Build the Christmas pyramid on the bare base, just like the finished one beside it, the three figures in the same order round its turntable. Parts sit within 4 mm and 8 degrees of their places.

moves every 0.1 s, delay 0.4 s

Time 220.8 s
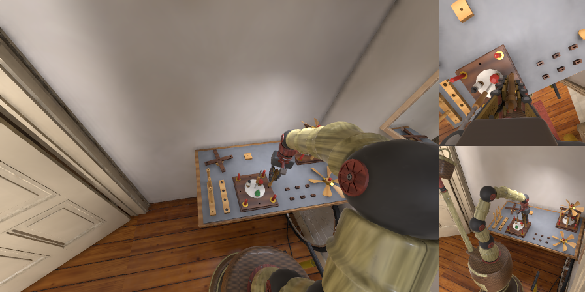C546 R571669355500600500596500472015e553538272

R500500499500468500500
R500500499500468500500
R500501499500469500500
R501501499500470500500
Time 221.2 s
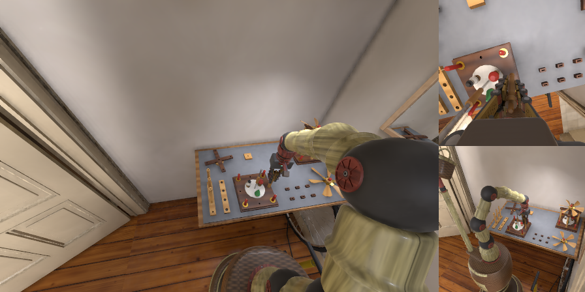C546 R571671355500600499600500499015e554539273

R501502499500475500500
R500503499500482500500
R500504499500490500500
R500503499501495500500
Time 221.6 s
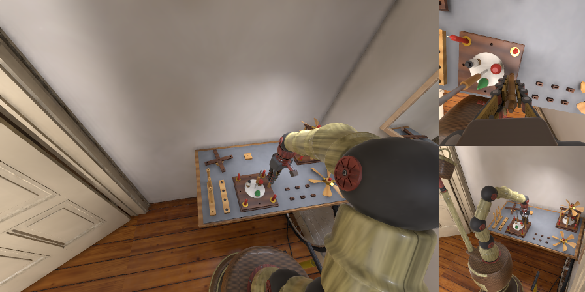C546 R571672355500600499587500550015e554539274

hold
R500501499
hold
hold
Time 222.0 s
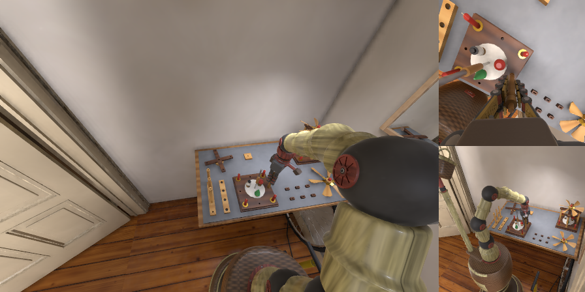C546 R571674355500600499573501568015e554540275

R501501499500500500519
hold
hold
R500501498
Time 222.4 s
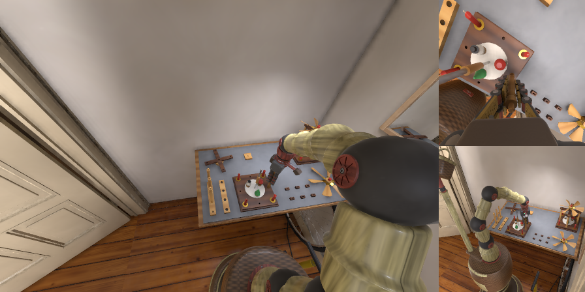C546 R571674355500600500572500570015e554540275

hold
hold
hold
hold
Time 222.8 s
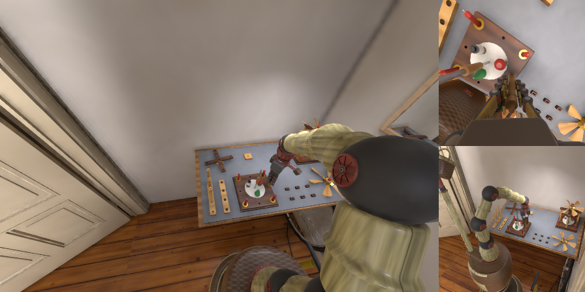C546 R571675355500600499572501570021e554540275

R501494499
R501485499
R499476501500501500500
R496472503500502500500
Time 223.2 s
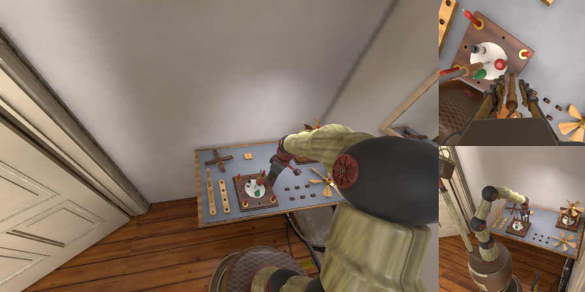C546 R571675355500600500572500570034e554540275

R489474510500505500500
R480477520500509500500
R473482525500511500500
R471486525500511500500
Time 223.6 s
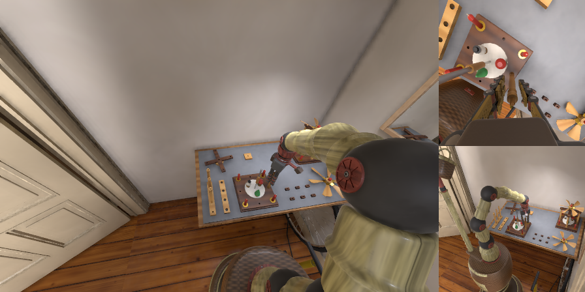C546 R571670355500600500572500569034e553538272

R469488516500510501500
R465488504500510501500
R459487491501509501500
R454487482501509501500
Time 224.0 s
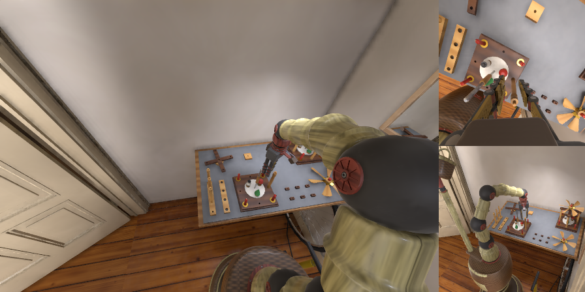C546 R561660364501600500581500559034e550538275

R452488477500509501500
R453488475500508501500
R453488475500508501500
R454489473499508501500
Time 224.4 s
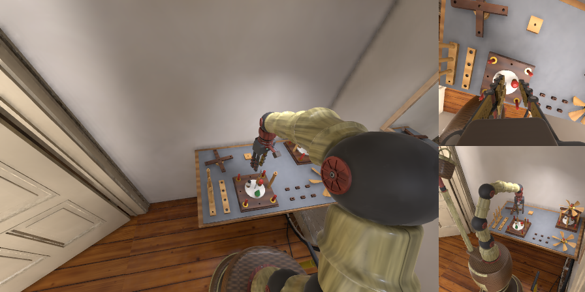C546 R545655364501600500589499546034e546536270

R454489473499507501500
R453489473500507501500
R454490474500508502500
R456491474499508502500
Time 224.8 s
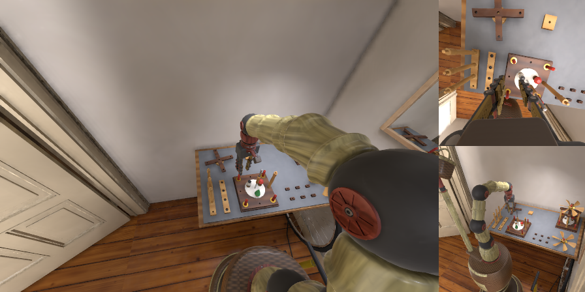C546 R527651356501600500593499536034e544534263

R461494476499506501500
R466497480499505501500
R475504485499504502500
R483512490499503502500
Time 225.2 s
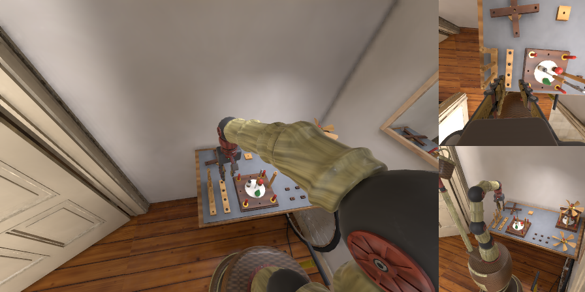C546 R506646345501600501597498525034e542533256

R491523494
R497533497
R501539498
R502541499
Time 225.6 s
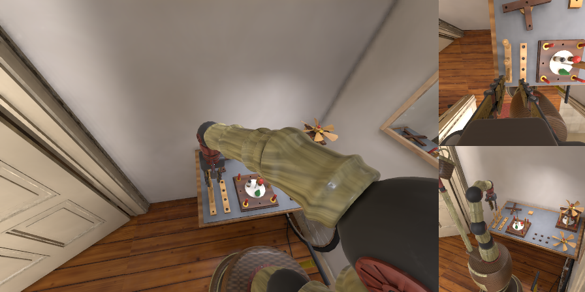C546 R491647336501600500599499516034e540533256

R501539499501500500500
R501534498
R501525498
R502516499
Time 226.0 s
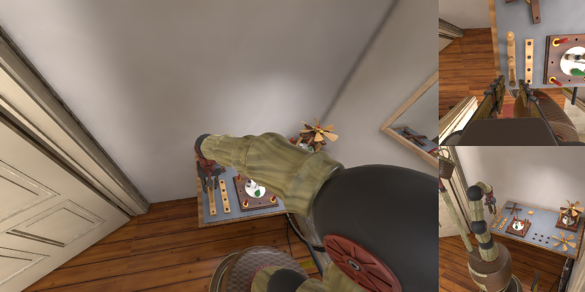C546 R489662335500600499599500515034e536536262

R501508499
hold
R501499499
hold
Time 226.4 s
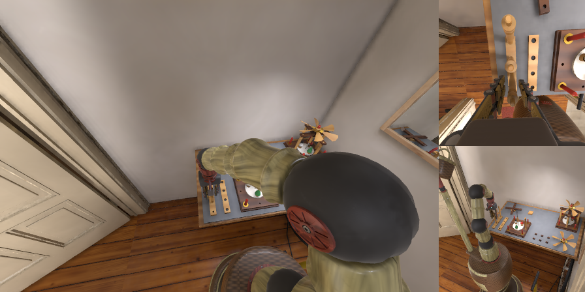C546 R489676335501600499599499515034e532539268

hold
hold
R501498499500500500466
hold
hold
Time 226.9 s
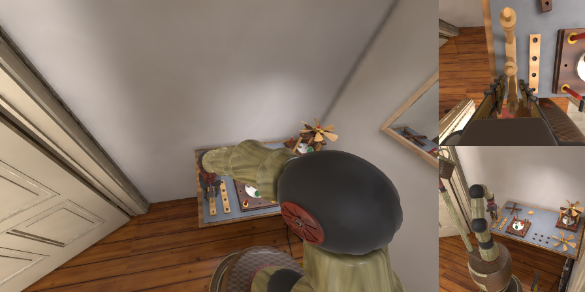C546 R489677335501600500599500515034e532539268

hold
hold
hold
hold
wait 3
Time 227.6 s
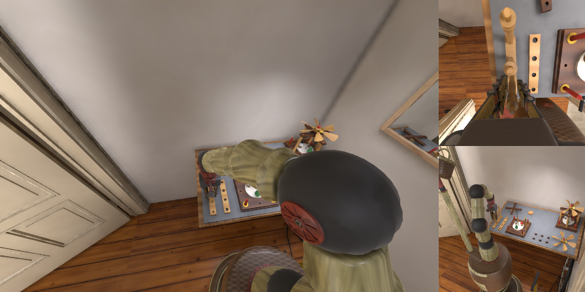C546 R489677335501600500599499515017e532539268

R501497499
R501492499
R501487499
R501483499
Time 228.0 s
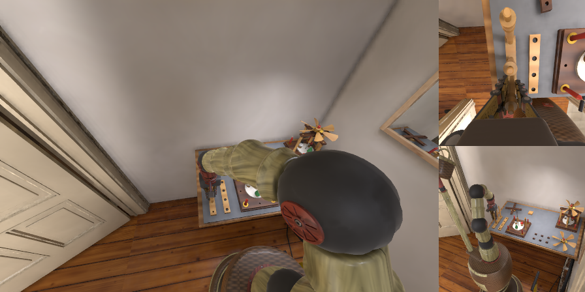C546 R489677335501600500599499515015e532539268

R503480499
R511477501500501500500
R521476504500503500500
R533478510500505500500
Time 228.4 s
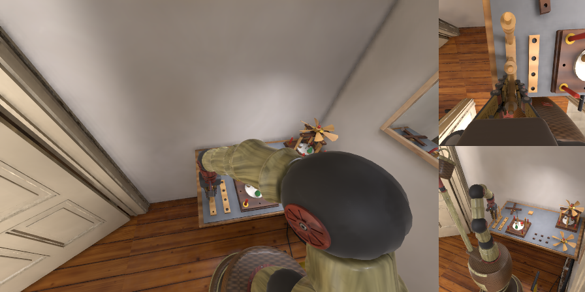C546 R489674335501600500599500515015e533538266

R541480516500506500500
R545482523500508499500
R545484526500509499500
R544486528500509499500
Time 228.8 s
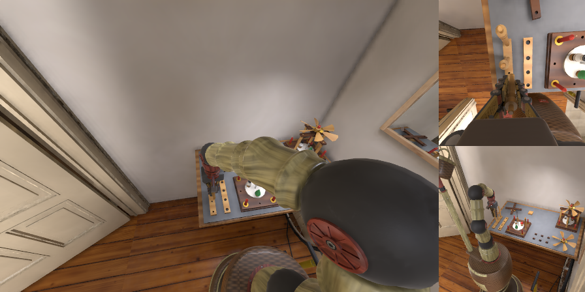C546 R494666336500600500599500514015e537536262

R544486529501509499500
R544487530501509498500
R543490530500510498500
R541498530500510499500
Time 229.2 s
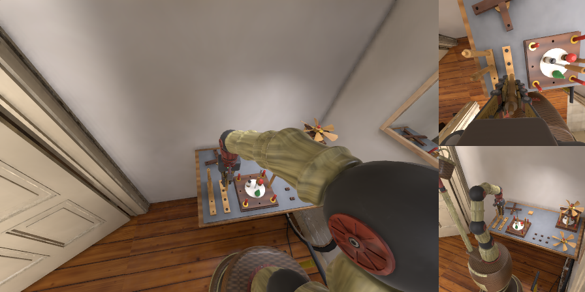C546 R511659345499600499600501502015e542535261

R539506531501510499500
R535515528501509499500
R530522523501508499500
R522525516501506499500
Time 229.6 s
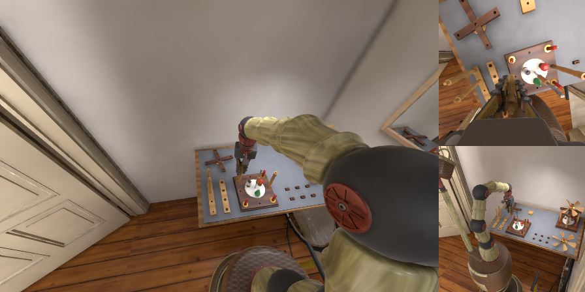C546 R531654360500600499599500487015e545536270

R513523510501504499500
R506518503
R502512500
R501506499
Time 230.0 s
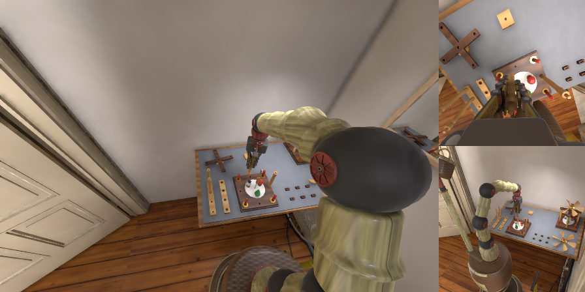C546 R545661371500600499597500474015e547540281

hold
hold
hold
R501502499
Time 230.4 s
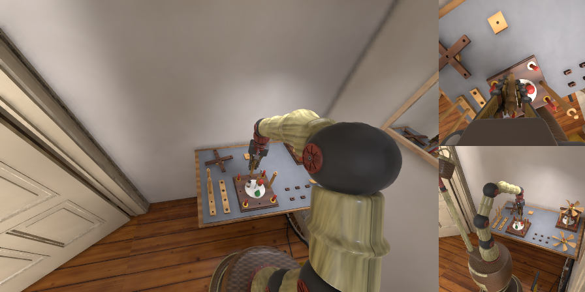C546 R547668373500600499596499472015e547542284

R501505500500498500500
R500505500500489500500
R500503499500480500500
R500501498500473500500
R501500498500468500500
